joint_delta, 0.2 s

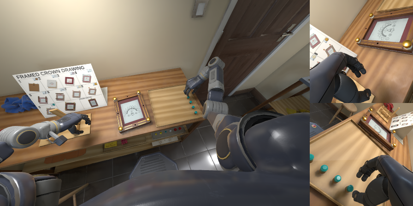R joints 35 52 -8 43 39 -114 -117, 497 -372 873, 0 0 -100, -10 99 0, 29, tips 15 25 125, 24 69 125, 6 69 125, -10 40 66, -21 39 60. L joints 94 94 -119 116 91 -26 -15, 371 311 931, 0 -1 -100, -86 50 0, 34, tips 15 -22 124, 24 -71 126, 6 -71 125, -10 -40 66, -21 -39 60. Torso joints 622. Base. Head -13 57. Camera 101 -15 1470, 53 -12 -84, -22 -97 0

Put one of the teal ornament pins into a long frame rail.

R500498497473496524483499t500500500i500500501m500500500r500500500l501500499 Lt500500500i500500500m500501500r500500500l500500500 E500500
